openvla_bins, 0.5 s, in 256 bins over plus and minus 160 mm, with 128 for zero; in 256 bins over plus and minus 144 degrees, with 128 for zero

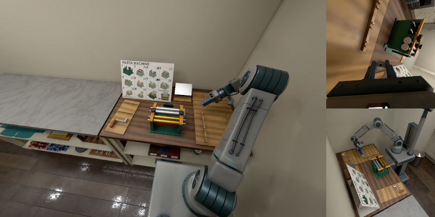R 281 -29 768, -73 50 46, -62 -23 -75, 27. Base. Camera 657, 0 -66 -75

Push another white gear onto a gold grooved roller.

87 163 93 123 120 144 1 128 128 128
